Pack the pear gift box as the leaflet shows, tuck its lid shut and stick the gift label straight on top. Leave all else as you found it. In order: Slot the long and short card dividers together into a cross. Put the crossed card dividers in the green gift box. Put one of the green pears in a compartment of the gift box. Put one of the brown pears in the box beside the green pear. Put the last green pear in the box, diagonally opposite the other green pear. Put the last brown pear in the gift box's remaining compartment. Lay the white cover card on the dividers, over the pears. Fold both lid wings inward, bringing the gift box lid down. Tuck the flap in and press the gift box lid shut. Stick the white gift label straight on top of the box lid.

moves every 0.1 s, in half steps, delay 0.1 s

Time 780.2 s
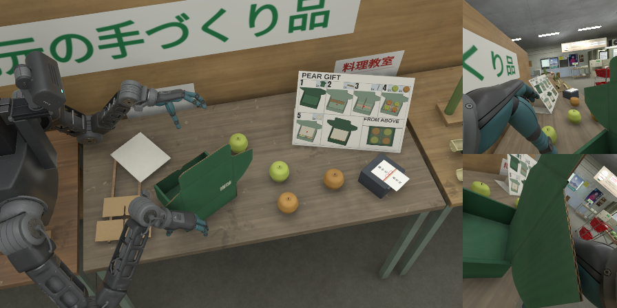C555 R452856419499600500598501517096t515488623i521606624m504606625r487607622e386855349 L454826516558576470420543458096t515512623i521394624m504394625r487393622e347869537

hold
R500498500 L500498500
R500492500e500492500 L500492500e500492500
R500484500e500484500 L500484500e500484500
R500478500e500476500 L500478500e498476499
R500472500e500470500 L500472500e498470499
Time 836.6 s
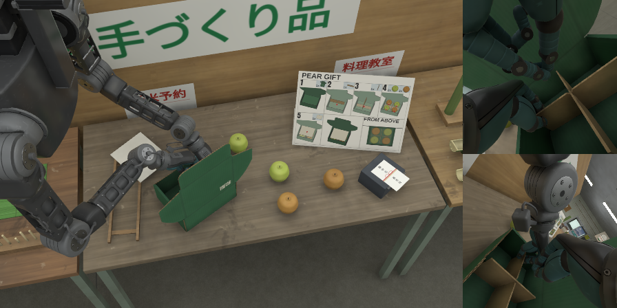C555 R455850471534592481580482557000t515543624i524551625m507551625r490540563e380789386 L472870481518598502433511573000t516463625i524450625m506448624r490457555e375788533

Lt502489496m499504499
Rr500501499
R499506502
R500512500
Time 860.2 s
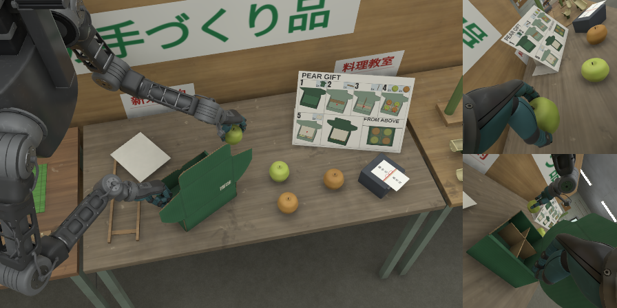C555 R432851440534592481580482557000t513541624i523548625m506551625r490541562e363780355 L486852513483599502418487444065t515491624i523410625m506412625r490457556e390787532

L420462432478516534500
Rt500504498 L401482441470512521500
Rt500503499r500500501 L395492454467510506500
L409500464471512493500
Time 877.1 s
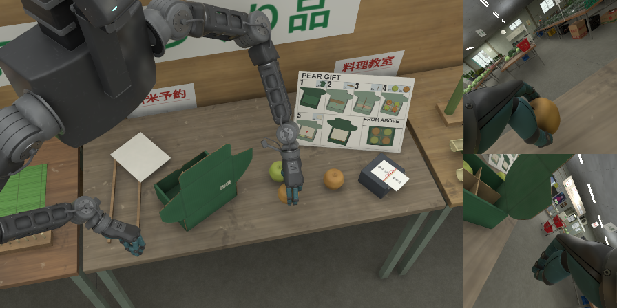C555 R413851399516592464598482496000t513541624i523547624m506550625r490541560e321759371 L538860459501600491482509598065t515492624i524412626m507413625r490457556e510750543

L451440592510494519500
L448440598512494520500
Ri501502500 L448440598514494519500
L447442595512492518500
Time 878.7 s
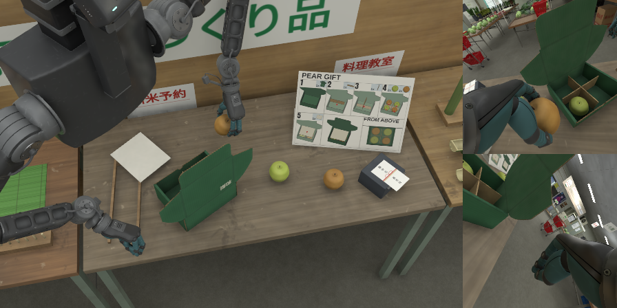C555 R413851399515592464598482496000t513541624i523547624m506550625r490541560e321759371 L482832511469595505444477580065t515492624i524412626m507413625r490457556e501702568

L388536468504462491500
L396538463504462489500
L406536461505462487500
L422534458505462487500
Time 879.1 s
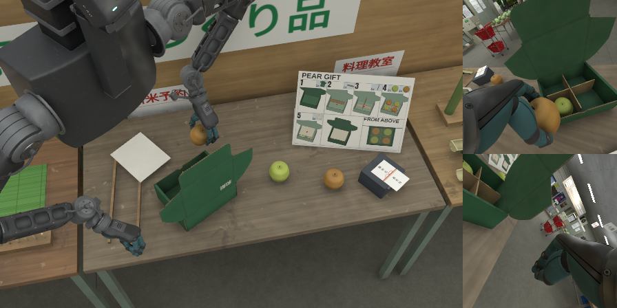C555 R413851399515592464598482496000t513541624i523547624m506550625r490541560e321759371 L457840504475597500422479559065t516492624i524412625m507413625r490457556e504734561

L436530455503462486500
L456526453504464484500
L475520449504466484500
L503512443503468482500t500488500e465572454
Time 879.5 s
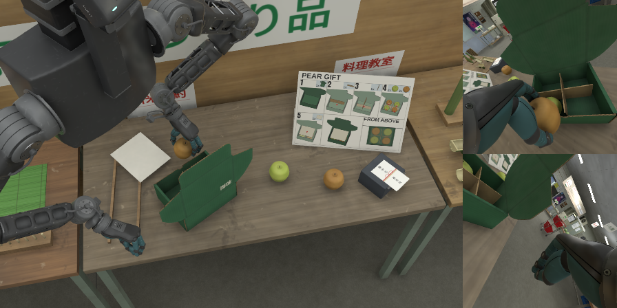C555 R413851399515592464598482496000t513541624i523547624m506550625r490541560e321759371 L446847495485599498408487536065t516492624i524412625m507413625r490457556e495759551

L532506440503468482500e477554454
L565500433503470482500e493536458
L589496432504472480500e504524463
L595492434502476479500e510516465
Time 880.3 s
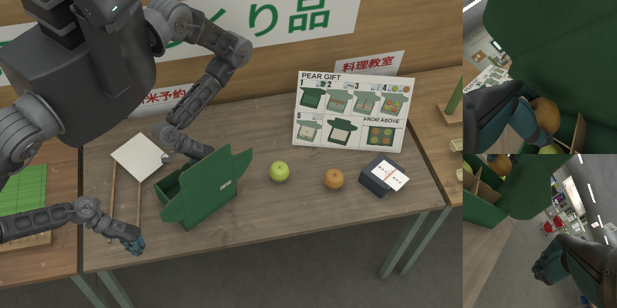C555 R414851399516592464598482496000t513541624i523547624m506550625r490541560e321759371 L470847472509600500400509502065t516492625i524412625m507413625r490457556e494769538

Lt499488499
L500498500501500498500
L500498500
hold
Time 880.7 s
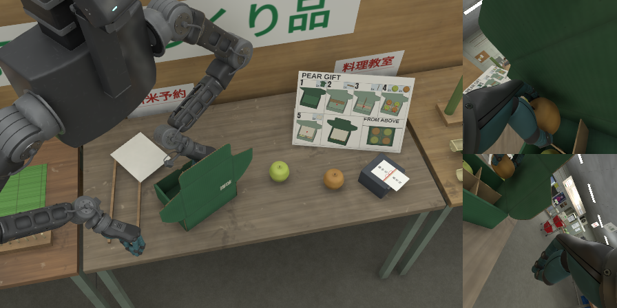C555 R413851399516592464598482496000t513541624i523547624m506550625r490541560e321759371 L471847471510599500401510501065t515492624i524412625m507413625r490457556e494770537

L503504499
L511522494
L518544488
L516560487
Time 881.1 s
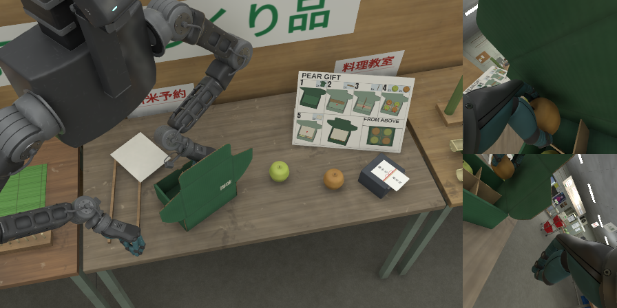C555 R413851399516592464598482496000t513541624i523547624m506550625r490541560e321759371 L473850470510599500401510501065t515492624i524412625m507413625r490457556e493771536

L507564494e491516479
L501566498e487516478
L503566499e485518479
L501560498e483518483
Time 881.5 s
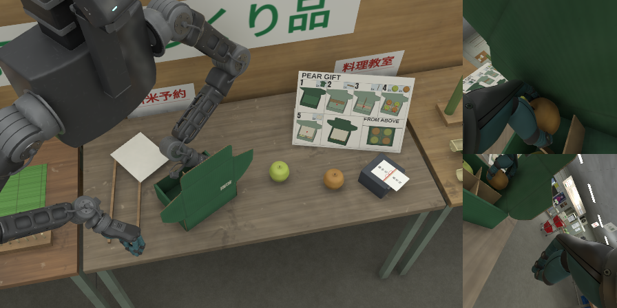C555 R413851399515592464598482496000t513541624i523547624m506550625r490541560e321759371 L474864469511599500401511501065t515492624i524412625m507413625r490457556e490774531

L500554500e485516483
L500544500
L500536500t501491500i500504500m500505500
L501520498t500497500i500501500m500502500
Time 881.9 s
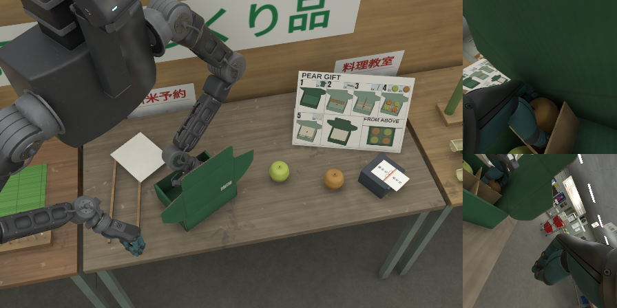C555 R413851399515592464598482496000t513541624i523547624m506550625r490541560e321759371 L474875469511599500401511501065t515492624i523412625m507413625r490457556e487778528

Lt500501500i500499500m500499500
Lt500503500i500497500m500497500
Lt500503500i500496500m500496500
Li500496500
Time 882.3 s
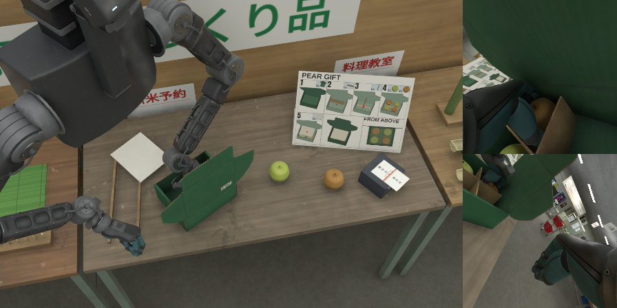C555 R413851399516592464598482496000t513541624i523547624m506550625r490541560e321759371 L474876469511599500401511501069t515495624i523410626m507410625r490457556e487778528

Lt500502500
Li501497500
Li501497500
hold
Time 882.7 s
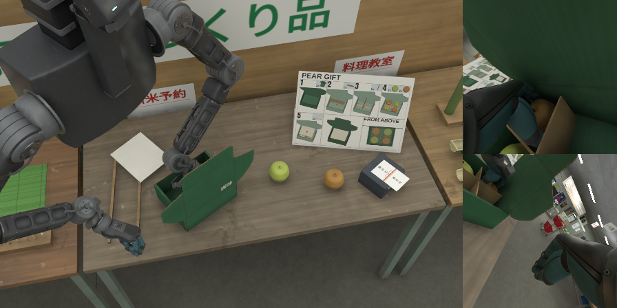C555 R413851399516592464598482496000t513541624i523547624m506550625r490541560e321759371 L474876469510599500401510501074t515498624i523408626m507408625r490457556e487778528

Li501497499
Lt500499500m500499500
hold
hold
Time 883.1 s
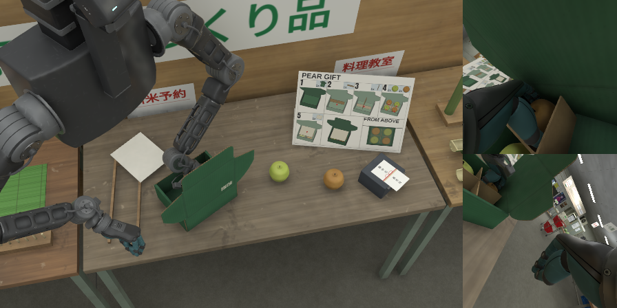C555 R413851399516592464598482496000t513541624i523547624m506550625r490541560e321759371 L474876469511599500401511501075t515498624i523407625m507408625r490457556e487778528

L502466501t500499500
L502432501
L502414501t500499500m500501500e528474526
L499418502500502500500t500507500i500492500m500495500r500501502e529472524
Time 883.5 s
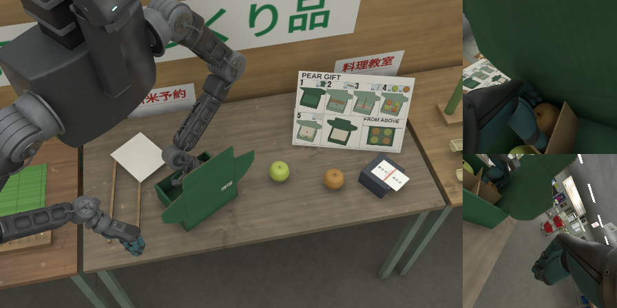C555 R413851399516592464598482496000t513541624i523547624m506550625r490541560e321759371 L474867469510599500401510500075t515497624i524406625m507408625r490457556e490774532

L494422519503514503500t500513500i500486499m500489500r500501505e534462535
L491424544506526507500i500487498r500501505e540446552
Ri500502500 L487428570509540510500i500495499r500501506e546422568
L484434584509552514500i500503501r500501505e546400579
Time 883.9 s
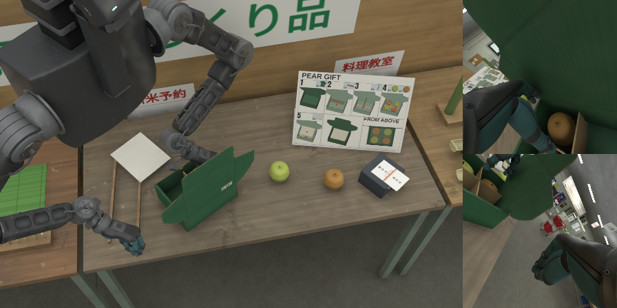C555 R413851399516592464598482496000t513541624i523547624m506550625r490541560e321759371 L473851475507600502401507513096t515509624i524392623m507398625r490458561e498763542

L489442593507556516500i500505502r500501504e544378584
L502452593502554518500
L525468589494550521500
L549486582488544525500
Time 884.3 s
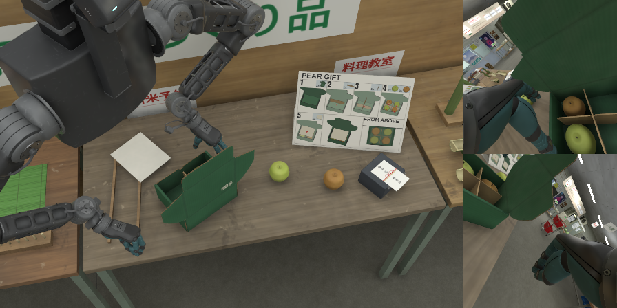C555 R413851399516592464598482496000t513541624i523547624m506550625r490541560e321759371 L471840493496600504413495549096t515510624i524396625m507397625r490460565e505735559

L576504563485536522500
L597520538485526516500
L608530510487518506500
L611532492491512496500
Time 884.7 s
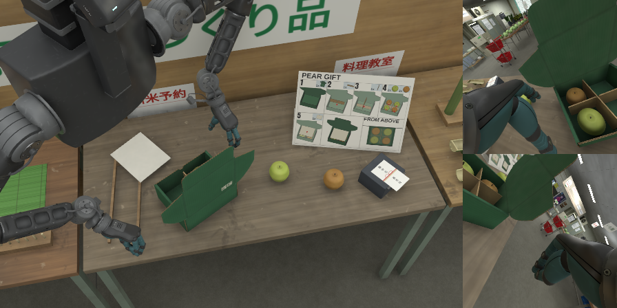C555 R413851399516592464598482496000t513541624i523547624m506550625r490541560e321759371 L487841504484599496428491569096t515510624i524397625m507397625r490460565e505716565

Rm500499499 L611532475494510487500
L608532465496508483500
Ri501502500 L609532457497506480500
L609534457499504480500
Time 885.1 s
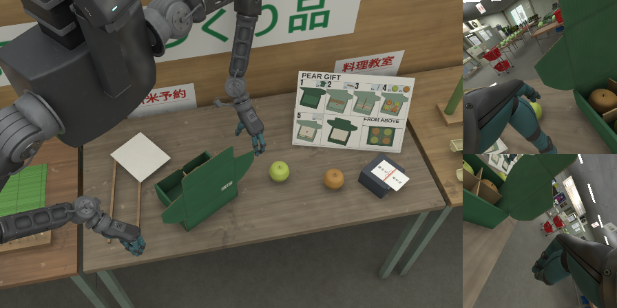C555 R413851399516592464598482496000t513541624i523547624m506551625r490541560e321759371 L510848499492599493433500574096t515510624i524397625m507397625r490460565e507722562

L602532459499504480500
L589526464498504482500
L561518477499502487500
L535510488499500491500
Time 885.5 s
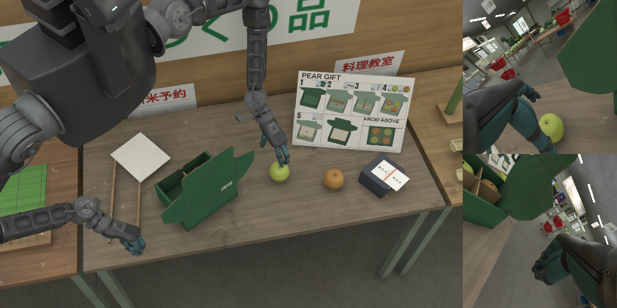C555 R413851399516592464598482496000t513541624i523547624m506551625r490541560e321759371 L531854491504600492436509576096t515510624i524397625m507397625r490460565e510730557

L512504496
hold
hold
hold
hold
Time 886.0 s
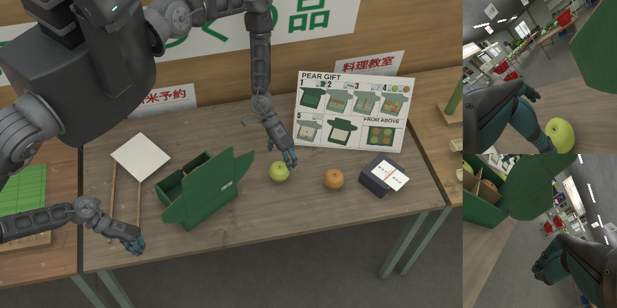C555 R413851399516592464598482496000t513541624i523547624m506551625r490541560e321759371 L533855490507599492436511576096t515510624i524397625m507397625r490460565e510731556

hold
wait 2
L503536503t500499500i500501500m500501500e508524480
L507572505t500497501i500503500m500503500e508552464
L506582500t500494501i500501500
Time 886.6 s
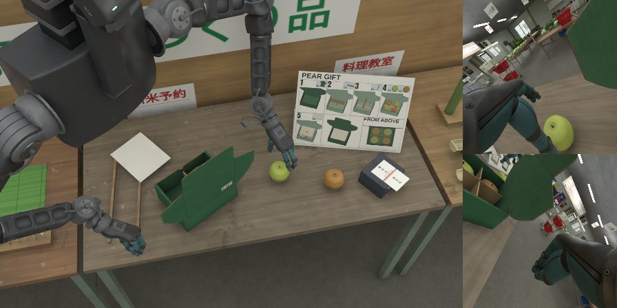C555 R413851399516592464598482496000t513541624i523547624m506551625r490541560e321759371 L534862491507599492436511576096t515509624i524399625m507398625r490460565e511736553

L502574501t500498500i500501500
L501568503
L500562500
L500538500t500501500
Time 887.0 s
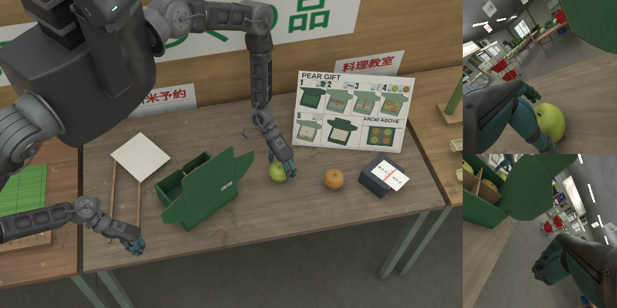C555 R413851399515592464598482496000t513541624i523547624m506551625r490541560e321759371 L534876491507599492436511576092t515506624i524400625m507400625r490460565e509748546

hold
L501500503
Lt500493500i500506500m500506500
Lt500487500i500512500m500512500
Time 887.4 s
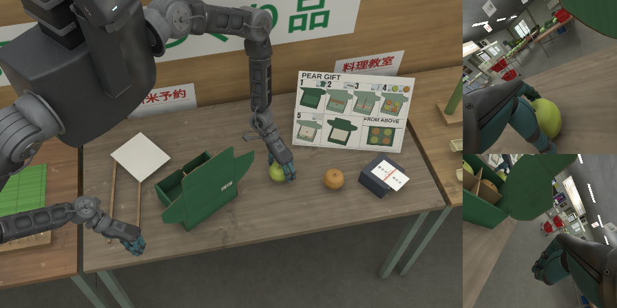C555 R413851399516592464598482496000t513541624i523547624m506551625r490541560e321759371 L534878491507599492436511576092t515507624i524400625m507400625r490460565e509749545

Lt500488500i500511500m500512500
Lt500489500i500511500m500512500
Lt500499500i500499500m500499500
Lt500494501i500500501m499500500r500500499
Lt501488500i499502500m500502499r500500497
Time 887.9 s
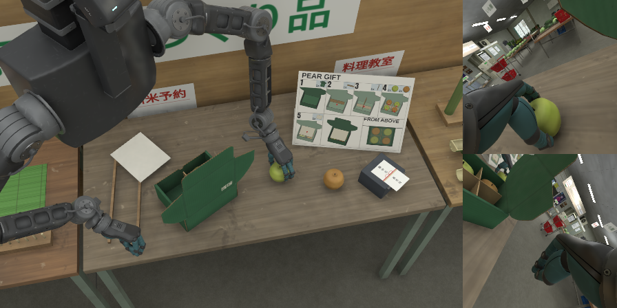C555 R413851399516592464598482496000t513541624i523547624m506551625r490541560e321759371 L534878491507599492436511576071t515496624i524410626m506411625r490460565e509749545

Li499505500m500504499
Lt501489500i500507500m500507500r500500497
Lt500489500i500509500m500508500r500500497
Lt500488500
Li499507500r500499497
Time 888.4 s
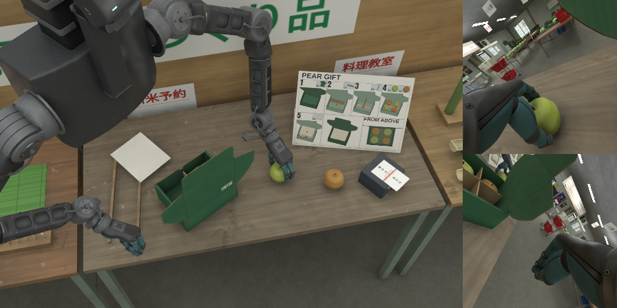C555 R413851399516592464598482496000t513541624i523547624m506551625r490541560e321759371 L534878491507599492436511576067t515494625i524412626m506412625r490460561e509749545

Lr500499497
hold
Lr500499498
L503500499
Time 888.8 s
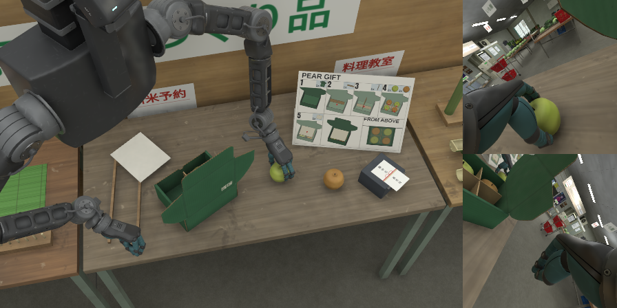C555 R413851399516592464598482496000t513541624i523547624m506551625r490541560e321759371 L534878491507599492436511576066t515493625i524412626m506413625r490458557e509749545

hold
Li500506500r500499499
hold
hold
Ri501503500 L500470500
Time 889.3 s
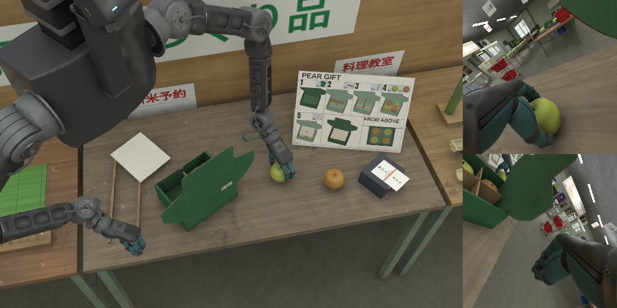C555 R413851399516592464598482496000t513541624i523547624m506551625r490541560e321759371 L535878491507599492436511576066t515493625i524412626m506413625r490457556e509749545

L500440500
L500424504
L491430507498502499500
L466448521494506493500
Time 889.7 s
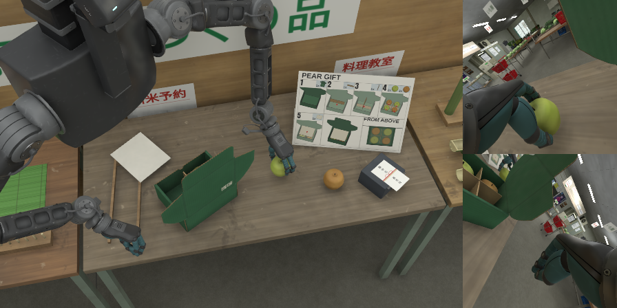C555 R413851399516592464598482496000t513541624i523547624m506551625r490541560e321759371 L534865492508599492436511576066t515493625i524412626m506413625r490457556e510739552

L440468537492510488500
L411490555488514482500
L398502563485516479500e482512512
L389508568483516478500
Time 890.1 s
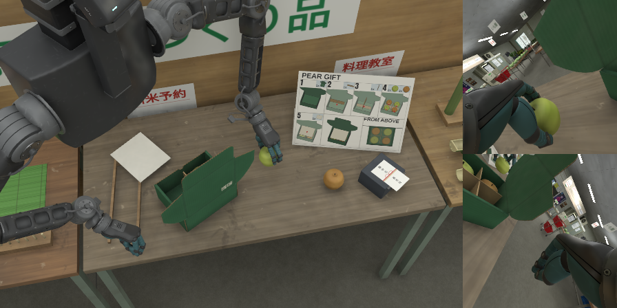C555 R413851399516592464598482496000t513541624i523547624m506551625r490541560e321759371 L518861501518597483445524580066t515493625i524412626m506413625r490457556e507736557

L393506565480514479500
L397502558480508481500
L404496548479502483500
L413490534476496484500
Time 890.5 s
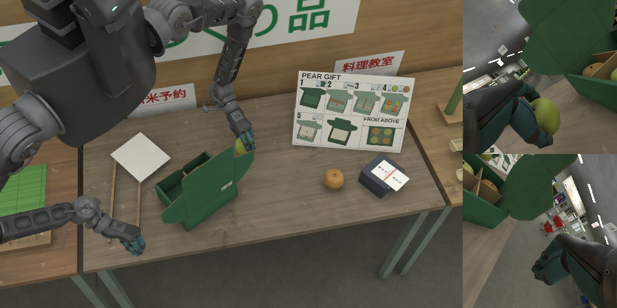C555 R413851399515592464598482496000t513541624i523547624m506551625r490541560e321759371 L497861512530590468455543579066t515493625i524412626m506413625r490457556e501745558

Ri500502500 L422486523473490487500
L432478510469482492500
L439474497467474496500
L446468483463468500500
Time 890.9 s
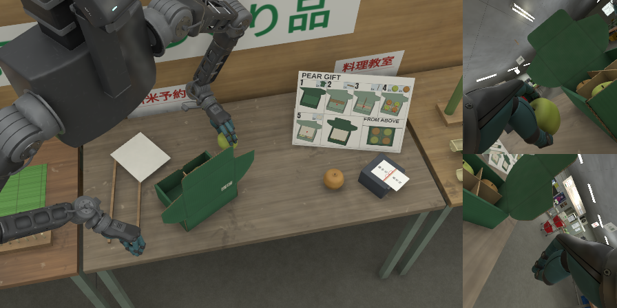C555 R413851399515592464598482496000t513541624i523547624m506551625r490541560e321759371 L483857514540579455451561562066t515493625i524412626m506413625r490457556e491755557

L453464471462462504500
L458462460465460508500
L460464450470460510500
L460468439480462513500e460524499
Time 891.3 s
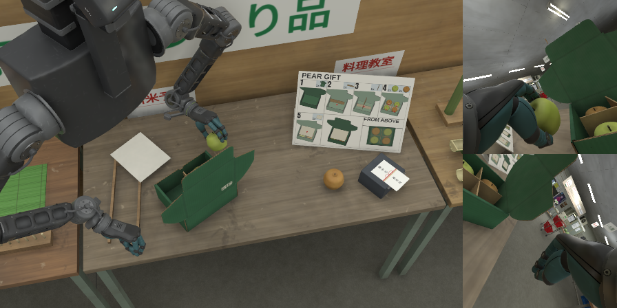C555 R413851399515592464598482496000t513541624i523547624m506551625r490541560e321759371 L474849506550569449435570530066t515493625i524412626m506413625r490457556e483762556

L459472430489464517500e452516507
Ri501502500 L460478422499468523500e448512512
L461484414506470528500e454518501
L463490404515474532500
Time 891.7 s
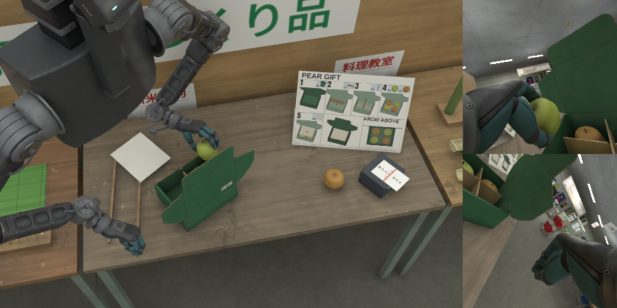C555 R413851399516592464598482496000t513541624i523547624m506551625r490541560e321759371 L466845491550576459420559510066t515493625i524412626m506413625r490457556e473766557

L464494395524478537500
L465500387531480542500
L466502385532482545500e462552440
L466504390531482542500e460556428
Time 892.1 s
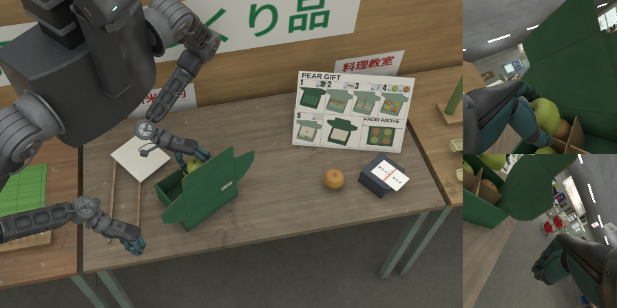C555 R413851399516592464598482496000t513541624i523547624m506551625r490541560e321759371 L458846472534592480407535506066t515493625i524412626m506413625r490457556e468772552

L469502404528486537500e459550425
L478502435521490528500
L488500465511494515500
L498500488504498506500
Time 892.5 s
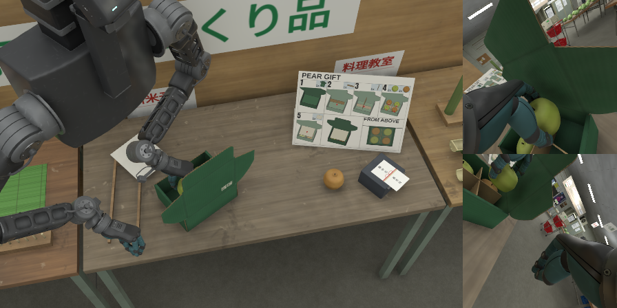C555 R413851399515592464598482496000t513541624i523547624m506551625r490541560e321759371 L452847455511599499401511501066t515493625i524412626m506413625r490457556e459782537

hold
hold
hold
L506524491
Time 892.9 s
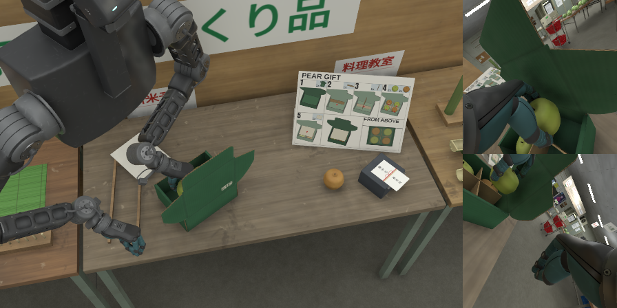C555 R413851399516592464598482496000t513541624i523547624m506551625r490541560e321759371 L452847455510599500401510501066t515493625i524412626m506413625r490457556e459782536

L511548483
L511564483
L504564491
L501566498e496508477
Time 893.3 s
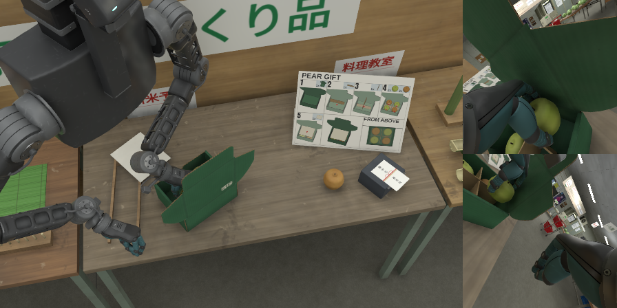C555 R413851399516592464598482496000t513541624i523547624m506551625r490541560e321759371 L454859452511599500401511501066t515493625i524412626m506413625r490457556e457784532

L498564499e497508475
L500560500
L498554499
L500544500
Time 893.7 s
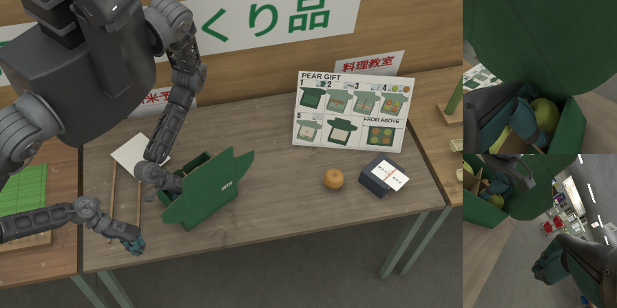C555 R413851399515592464598482496000t513541624i523547624m506551625r490541560e321759371 L453872452511599500401511501066t515493625i524412626m506413625r490457556e456786527

L500534500t501491500i499505500m500504499
L500520500t500497500i500502500m500502500
Lt500501500i500499500m500499500
Lt500503500i500497500m500497500
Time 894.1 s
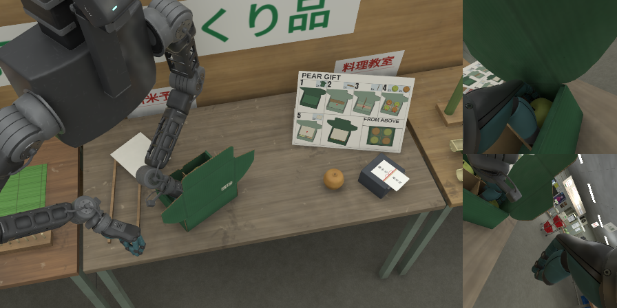C555 R413851399516592464598482496000t513541624i523547624m506551625r490541560e321759371 L454877452511599500401511501067t515494625i524412626m506412625r490457556e455787525

Lt500502500
hold
hold
hold
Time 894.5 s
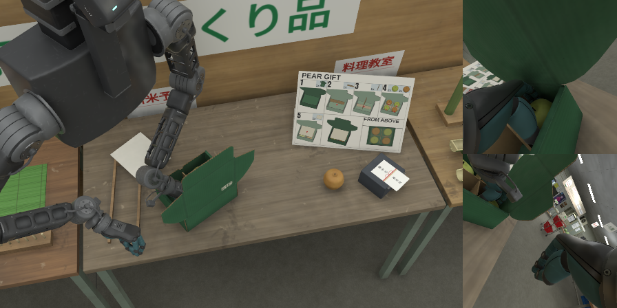C555 R413851399516592464598482496000t513541624i523547624m506551625r490541560e321759371 L454876452511599500401511501072t515497625i524409626m506410625r490457556e455787525

L502466501
L502432501
L501416503e518490531
L500420504503502499500t500506500i500494500m500493500r500501503
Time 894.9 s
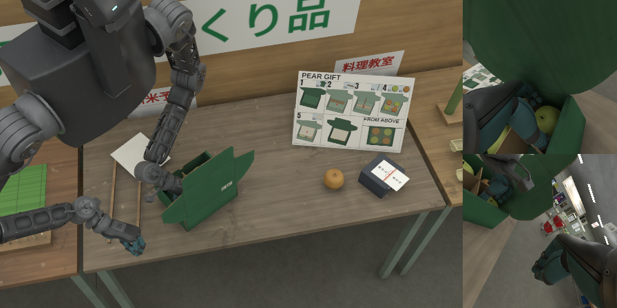C555 R413851399516592464598482496000t513541624i523547624m506551625r490541560e321759371 L453865452510599499401510501072t515497625i524409626m506410625r490457556e457785530

L497434525509506499500t500512500i500488500m500487500r500502506
L490450552520510499500t500511499r501503507
L484472584530518499500r500502506
L481486602537522500500i500499500r500501504
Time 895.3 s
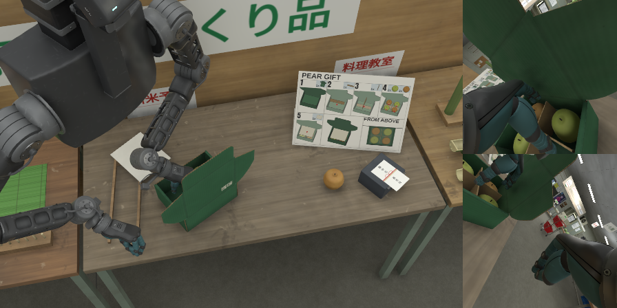C555 R413851399516592464598482496000t513541624i523547624m506551625r490541560e321759371 L452854462511599511401510510096t515508624i524397625m506397625r490460563e460782537

L488492611535520499500e525470551
L499492605529516498500e532468549
L524492591514508501500r500500501
L544492580503500503500
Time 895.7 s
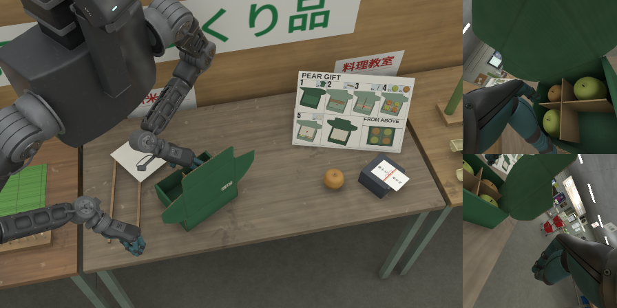C555 R413851399516592464598482496000t513541624i523547624m506551625r490541560e321759371 L452853484513595528403507523096t515509624i524397625m506397625r490460565e466775548

L565490569491492505500
L579488561483486506500
L593488554474480507500e576416552
L601488549467478506500t500501500e580408542
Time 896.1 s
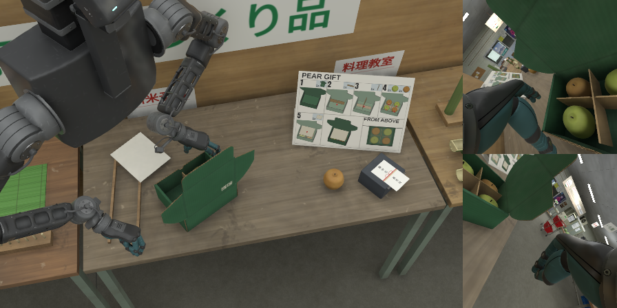C555 R413851399516592464598482496000t513541624i523547624m506551625r490541560e321759371 L467850497507598519401504513096t515509624i524397625m506397625r490460566e479760560

L613488540461474506500e579400534
L617488536460472508500
L620490528463472507500
L619492521466476504500
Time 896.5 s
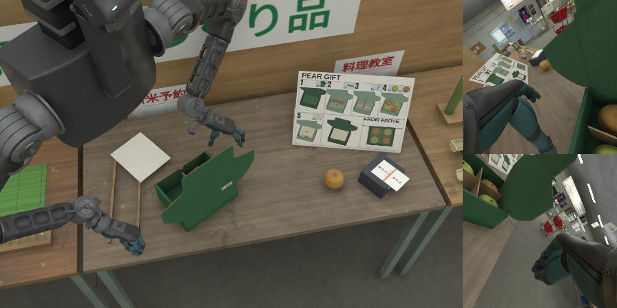C555 R414851399516592464598482496000t513541624i523547624m506551625r490541560e321759371 L490848504501600492400501493096t515510624i524397625m506397625r490460566e494740566

L618496512473480502500
L619498504480482503500
L618500495484484502500
L617502488489488500500
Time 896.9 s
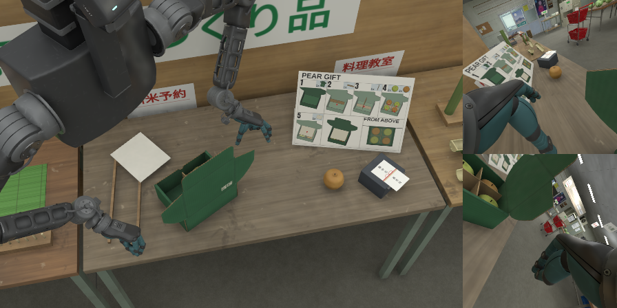C555 R413851399516592464598482496000t513541624i523547624m506551625r490541560e321759371 L515848504502597476402497480096t515510624i524397625m506397625r490460566e501730565

L616506479496492499500
L614508472503496497500
L614510463509498495500
L613510459513500494500
